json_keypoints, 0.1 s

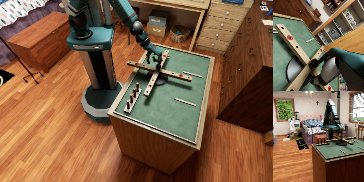R 300 494 135, 15 -2 -99, 28 96 3, 31, tips 15 15 124, 15 78 126, 6 43 74. Base. Camera 1004 405 767, -61 -2 -79, -2 100 -1
{"arm": {"points": [281.9, 496.1, 254.1, 292.5, 469.8, 134.8, 306.6, 518.7, 136.1], "thumb": [15.2, 14.5, 124.3], "index": [15.1, 77.9, 125.8], "middle": [6.4, 43.0, 73.7]}, "base": [0.0, 0.0, 0.000]}

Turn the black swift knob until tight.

{"arm": {"points": [273.6, 519.4, 251.3, 297.5, 493.1, 134.2, 304.6, 540.3, 134.8], "thumb": [15.2, 15.5, 124.3], "index": [15.1, 78.0, 124.8], "middle": [6.4, 44.1, 74.7]}}
